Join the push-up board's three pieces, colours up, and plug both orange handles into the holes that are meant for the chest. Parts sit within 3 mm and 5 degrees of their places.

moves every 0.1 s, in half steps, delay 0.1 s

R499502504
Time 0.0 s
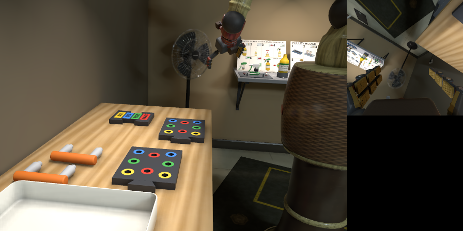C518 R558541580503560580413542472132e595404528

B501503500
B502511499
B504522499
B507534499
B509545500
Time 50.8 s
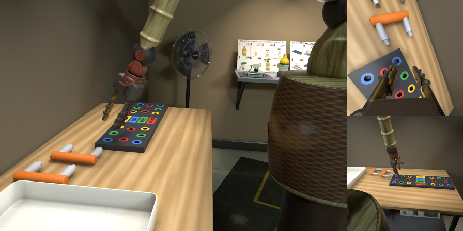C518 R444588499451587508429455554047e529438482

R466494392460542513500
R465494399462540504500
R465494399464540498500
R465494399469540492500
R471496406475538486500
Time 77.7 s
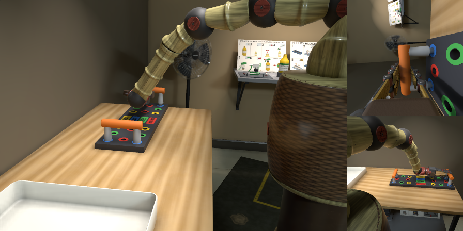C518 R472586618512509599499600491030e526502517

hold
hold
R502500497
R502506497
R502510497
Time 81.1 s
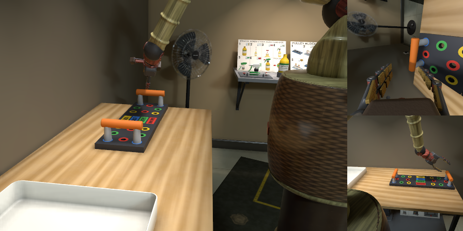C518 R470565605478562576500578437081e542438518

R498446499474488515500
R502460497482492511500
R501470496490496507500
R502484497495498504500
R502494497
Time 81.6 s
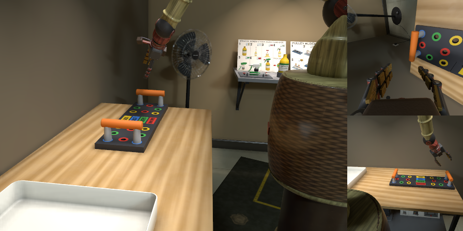C518 R469555604466571562498565424081e550428520

hold
hold
hold
hold
hold
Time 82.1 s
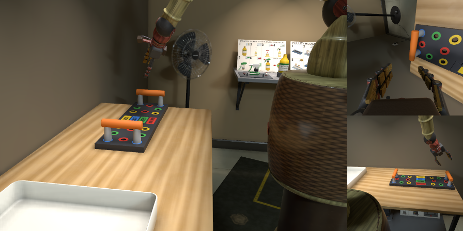C518 R470555604466571561498564424081e550428520

hold
hold
hold
hold
hold
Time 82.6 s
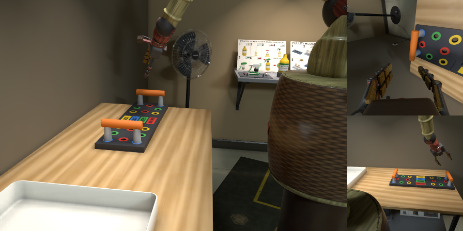C518 R470555604466571561498564424081e550428520

done
